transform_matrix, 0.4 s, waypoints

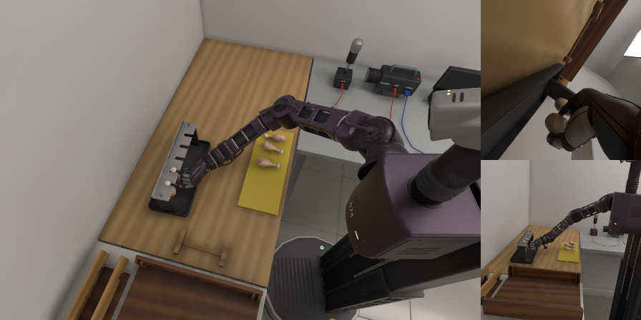R 616 -250 952, 98 -5 -21, 5 100 -1, 19, tips 13 18 104, 13 61 105, 5 37 52, -8 36 47, -18 35 43. Base. Camera 401 222 1856, -1 -52 -85, -100 0 1
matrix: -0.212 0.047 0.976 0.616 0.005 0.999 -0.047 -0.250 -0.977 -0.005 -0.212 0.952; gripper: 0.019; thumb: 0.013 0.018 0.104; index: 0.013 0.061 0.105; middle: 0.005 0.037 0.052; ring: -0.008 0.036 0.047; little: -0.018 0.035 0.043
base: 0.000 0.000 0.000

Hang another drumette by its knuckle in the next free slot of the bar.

matrix: -0.211 0.047 0.976 0.616 0.005 0.999 -0.047 -0.250 -0.977 -0.005 -0.211 0.953; gripper: 0.023; thumb: 0.013 0.015 0.104; index: 0.013 0.064 0.105; middle: 0.005 0.037 0.054; ring: -0.008 0.036 0.048; little: -0.018 0.034 0.044
